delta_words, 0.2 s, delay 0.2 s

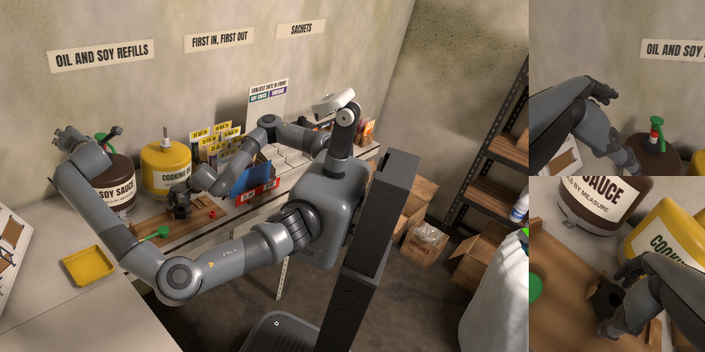R -201 916 1066, 0 100 0, -72 0 70, 72, tips 17 1 124, 28 92 125, 6 89 125, -13 40 67. L -433 592 927, -3 65 76, 90 35 -26, 96, tips 17 13 122, 29 -106 123, 6 -107 125, -18 -107 121. Base. Camera 957, 6 57 82, 99 -11 0

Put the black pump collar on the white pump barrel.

R left 1 down 10 away 1 tipaway 0 close 14t500507500i500492500m500492500r500500500 L right 0 B500500500
